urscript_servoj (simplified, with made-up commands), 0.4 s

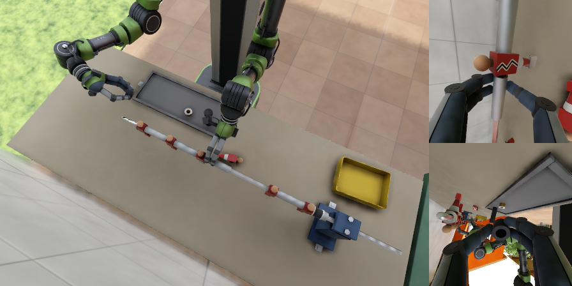R joints 17 19 87 -103 91 -19, 557 -158 133, -27 81 -53, -84 -46 -28, 18, tips 0 -19 145, 12 15 145, -12 18 147. L joints 4 8 114 1 -100 -4, 645 250 131, 88 0 -47, -47 0 -88, 17, tips 0 16 144, 12 -18 146, -12 -18 146. Torso joints 574. Base. Camera 838 361 889, -31 -16 -94, -45 89 -1
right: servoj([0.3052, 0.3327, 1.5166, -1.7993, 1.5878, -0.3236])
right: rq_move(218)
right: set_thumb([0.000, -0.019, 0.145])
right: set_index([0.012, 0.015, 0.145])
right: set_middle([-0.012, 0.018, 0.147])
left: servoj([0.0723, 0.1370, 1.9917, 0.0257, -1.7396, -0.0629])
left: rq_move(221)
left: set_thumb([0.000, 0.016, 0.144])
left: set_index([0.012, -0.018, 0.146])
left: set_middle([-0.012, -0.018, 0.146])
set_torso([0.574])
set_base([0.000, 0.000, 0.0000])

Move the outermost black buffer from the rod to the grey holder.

right: servoj([0.0665, 0.2451, 1.7785, -2.0829, 1.6976, -0.5877])
right: rq_move(248)
right: set_thumb([0.000, -0.011, 0.142])
right: set_index([0.012, 0.010, 0.144])
right: set_middle([-0.012, 0.008, 0.143])
left: rq_move(251)
left: set_thumb([0.000, 0.003, 0.139])
left: set_index([0.012, -0.006, 0.141])
left: set_middle([-0.012, -0.007, 0.142])
set_base([0.000, 0.000, 0.0001])
